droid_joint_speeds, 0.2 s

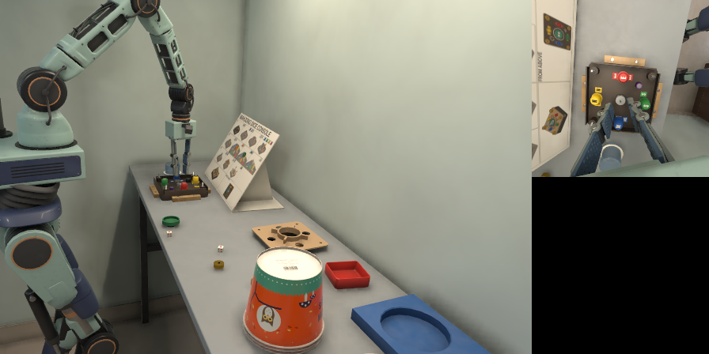R joints 2 41 21 110 -25 33 117, 477 117 86, 0 0 -100, -99 -15 0, 31. Torso joints 417. Base. Camera -149 -1209 543, 58 75 -31, 80 -59 7

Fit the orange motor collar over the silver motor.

[0.04, -0.12, 0.05, 0.00, 0.08, 0.11, -0.06, 0.78, 0.000, 0.000, 0.000, 0.00]
